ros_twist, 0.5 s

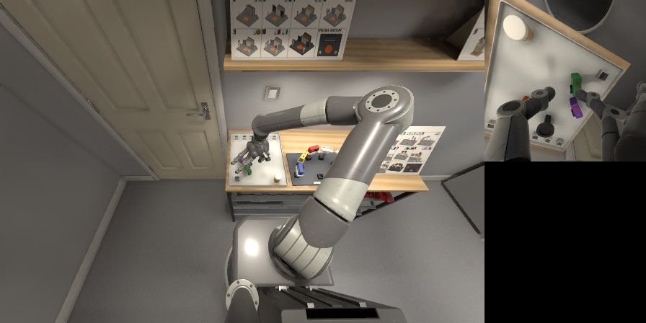R 515 76 118, -3 5 -100, -39 92 5, 36, tips 0 -31 176, 30 124 157, 0 29 178, -30 125 157. Base. Camera 10 156 889, 55 -1 -84, -1 -100 0

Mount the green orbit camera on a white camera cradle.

twist: {linear: {x: -0.017, y: 0.065, z: -0.069}, angular: {x: 0.01, y: -0.02, z: 0.17}}
gripper: {position: 0.036}
thumb: {thumb_x: 0.000, thumb_y: 0.000, thumb_z: 0.000}
index: {index_x: 0.000, index_y: 0.000, index_z: 0.000}
middle: {middle_x: 0.000, middle_y: 0.000, middle_z: 0.000}
ring: {ring_x: 0.000, ring_y: 0.000, ring_z: 0.000}
cmd_vel: {linear: {x: 0.000, y: 0.000}, angular: {z: 0.000}}
